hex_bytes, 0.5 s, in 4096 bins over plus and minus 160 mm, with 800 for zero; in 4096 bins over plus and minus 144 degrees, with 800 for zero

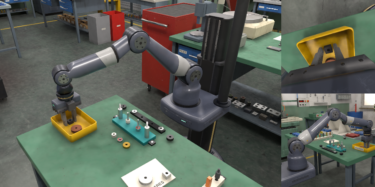R -309 638 847, 0 100 -1, 71 1 70, 34. Base. Camera 1475, 0 51 86, 100 -1 0

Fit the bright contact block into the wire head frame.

7FD80C674800800800B01800800800
